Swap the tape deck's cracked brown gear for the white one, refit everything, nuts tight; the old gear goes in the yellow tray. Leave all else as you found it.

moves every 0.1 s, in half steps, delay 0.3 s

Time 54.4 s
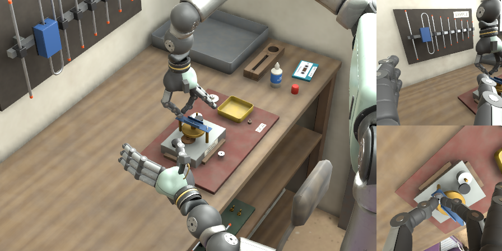C541 R491782594500600500590500544001t500490643i523593637m500509645r477593637e549677628 L475757524449486585582524553126t500576645i523426647m500426647r477426647e581788448

R502504499500388500500i500497502r500501499e498504500
R503504497500386500500
R503504497500386500500
R503502497500392500500
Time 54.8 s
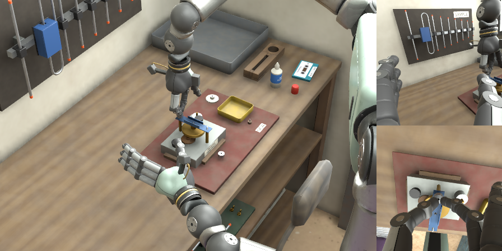C541 R491782594500600500526500597001t500490643i523587641m500509645r477587641e549677628 L475757524449486585582524553126t500576645i523426647m500426647r477426647e581789448

R505498497500434500500t500504498i500507495m500489495r500508495
R505494497500482500500t500498501i500507495m500499499r500514490
R505492497500544500500t500493502i500512491m500506501r500512491
R505492497500594500500t500492502m500507501r500513489
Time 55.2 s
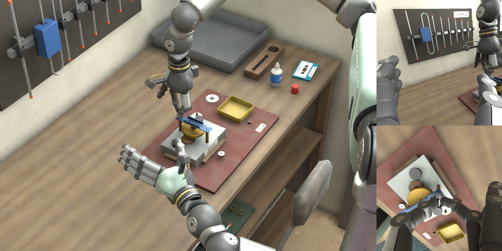C541 R490782594500600500447500585001t500490643i523587641m500509645r477585643e548675626 L475757524449486585582524553126t500576645i523426647m500426647r477426647e581789448

R502496499500616500500i500509493m500507501r500509492
R500500500500620500500i500505496m500503501r500509492
R500500500500618500500t500499500i500504497
R502498499500618502500i500504496r500504496
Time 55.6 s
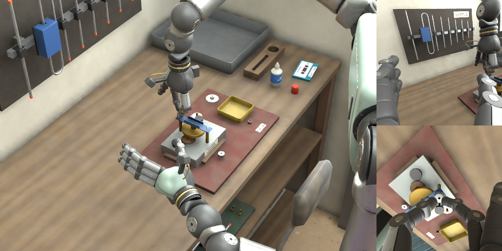C541 R491781593500600500481500598011t500485644i523596635m500514646r477596635e549677628 L475757524449486585582524553126t500576645i523426647m500426647r477426647e582789448

R502498499500618502500i500504496r500504496e500520508
R502498499498620500500
R502498500498620500500i500502498r500504496e498512501
R500498500500620500500e497502497
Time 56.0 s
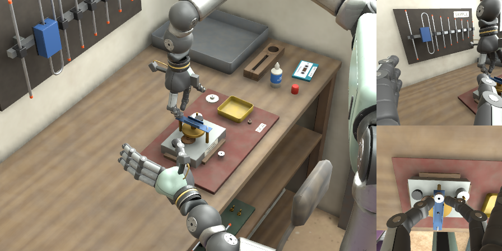C541 R491781594500600500556500583015t500483645i523599632m500516647r477600632e549682630 L475757524449487585582524553126t500576645i523426647m500426647r477426647e581789448

R502498499500618500500e497504497
R502500499500618500500e497498495
R502500500498620500500i500503498r500504496
R502498499498618500500e497496495
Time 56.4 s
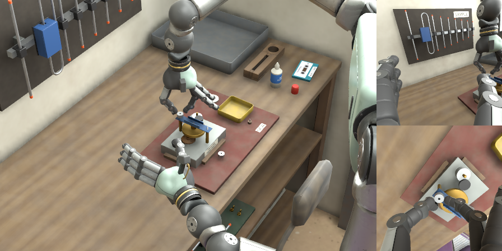C541 R491781594500600500600500508015t500483645i523598633m500516647r477599633e549684631 L475757524449487585582524553126t500576645i523426647m500426647r477426647e582788448

R504498499499620498500i500504496
R502496499500618500500i500504496r500504496e495500495
R502500500500618500500e495502495
R502498500500620500500e497504497
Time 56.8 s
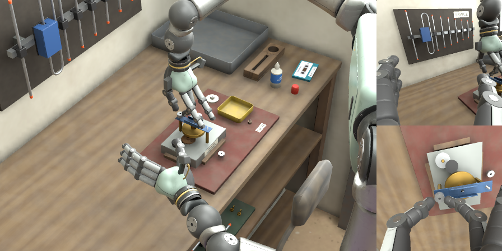C541 R491781594500600500568500427015t500483645i523599633m500516647r477598633e549684631 L475757524449487585582524553126t500576645i523426647m500426647r477426647e581789448

R502498499498618500500e499500498
R502498499498618500500r500504496
R502498499500618500500e499498498
R502500500500620500500
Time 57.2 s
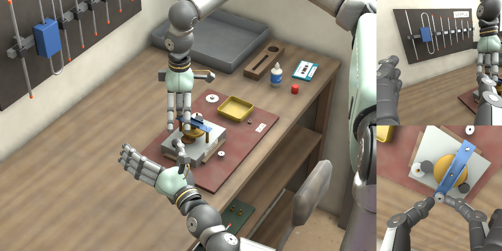C541 R491781593500600500485500401015t500483645i523602629m500516647r477598633e549684631 L475757524449486585582524553126t500576645i523426647m500426647r477426647e581788448

R500498498500620500500e497502497
R502500500498618500500r500506494e497496495
R500496498500618500500
R504498499500610500500r500504496
